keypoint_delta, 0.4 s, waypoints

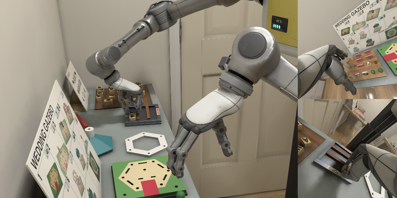R -92 556 1183, 0 100 -2, 100 0 5, 12, tips 15 31 134, 16 70 136, 7 48 67, -11 46 60. L 85 379 574, 0 100 0, 91 0 41, 104, tips 9 10 133, 25 -112 135, 6 -113 135, -11 -113 131. Base. Camera 596, -2 39 92, 100 5 0

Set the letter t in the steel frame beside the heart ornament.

R500500500496500500506500500t500497500i500504500m500500500r500499501 L500500500501500500501500500 B500500500
